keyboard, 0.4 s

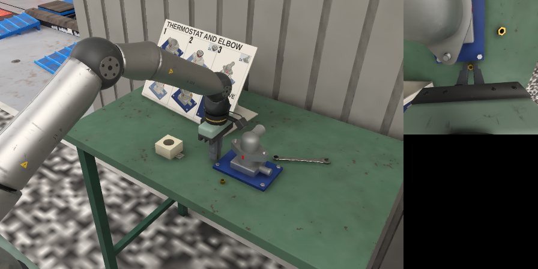R 40 677 875, 0 100 0, -59 0 -81, 12. Base. Camera 704, 0 57 82, 100 0 0

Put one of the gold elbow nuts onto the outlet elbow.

> d14 r74 s3 q15 x5
